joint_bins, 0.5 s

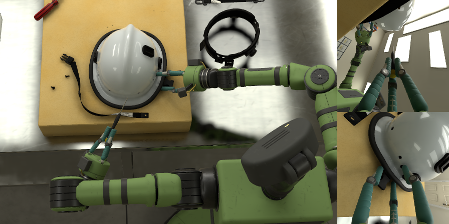R joints 87 3 -112 82 -126 10 -51, 504 238 1026, 25 83 -50, 14 47 87, 50. L joints 11 96 -90 101 61 101 -7, 302 413 1084, 80 -46 39, 45 88 12, 10. Torso joints 811. Camera -249 333 2586, 38 -6 -92, -5 -100 4

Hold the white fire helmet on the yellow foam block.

70 144 180 122 88 98 116 125 128 128 128 128 128 128 128 1 128
